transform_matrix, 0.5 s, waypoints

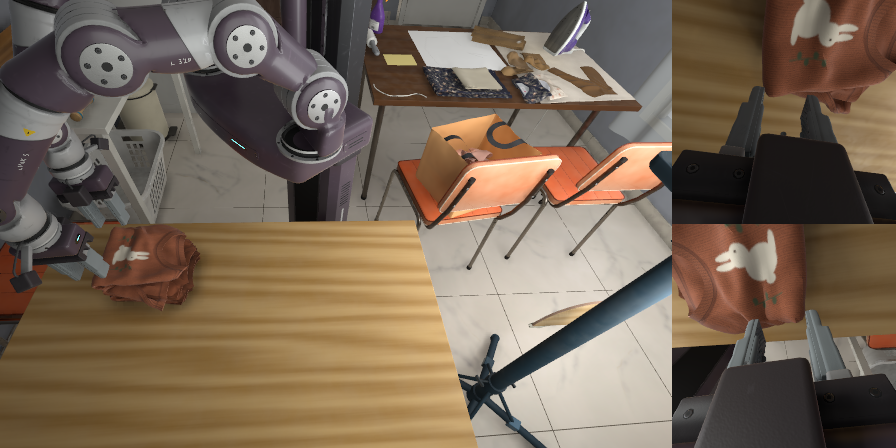R 419 -47 919, -3 14 -99, 79 -61 -11, 42. L 501 54 921, -14 1 -99, -77 63 12, 38. Base. Camera 433 601 1528, -48 -41 -78, -72 69 8
right matrix: 0.615 0.788 -0.032 0.419 0.783 -0.606 0.143 -0.047 0.094 -0.113 -0.989 0.919; gripper: 0.042
left matrix: -0.623 -0.770 -0.138 0.501 -0.778 0.628 0.012 0.054 0.078 0.115 -0.990 0.921; gripper: 0.038
base: 0.000 0.000 0.000

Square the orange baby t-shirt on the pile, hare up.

right matrix: 0.622 0.783 -0.021 0.406 0.780 -0.617 0.102 -0.041 0.067 -0.080 -0.995 0.946; gripper: 0.050
left matrix: -0.320 -0.943 -0.091 0.494 -0.947 0.321 0.009 0.071 0.021 0.089 -0.996 0.944
